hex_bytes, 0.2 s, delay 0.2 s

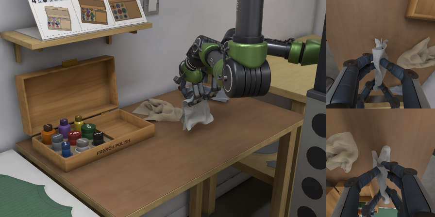R 166 565 1474, -14 99 -3, 69 7 -72, 0, tips 0 -7 143, 12 9 145, -12 9 145. L 105 565 1415, 4 99 13, -69 -7 72, 0, tips 0 7 141, 12 -10 145, -12 -11 145. Base. Camera 1527, 0 39 92, 100 -1 0

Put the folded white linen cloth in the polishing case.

7F98008017FF80A7FFFFF8008008008008008008008008008078018008017F67FFFFF8008008008008008008008008007FFAC17FD
